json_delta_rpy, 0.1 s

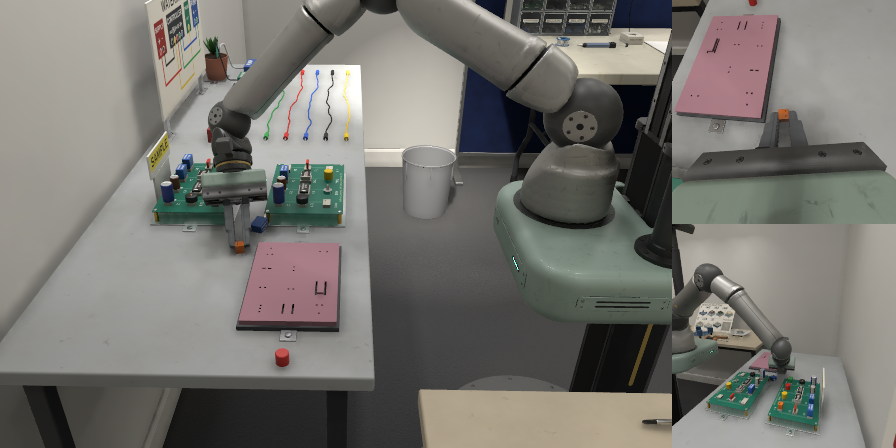R 598 31 18, -13 67 -73, 99 17 -2, 14. Base. Camera 409 906 559, 2 -87 -50, -100 -2 0

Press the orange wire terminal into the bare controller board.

{"arm": {"position": {"x": 0.8, "y": 0.9, "z": 2.2}, "rotation": {"roll": -5.2, "pitch": 2.9, "yaw": -1.9}, "grip": 0.00}}
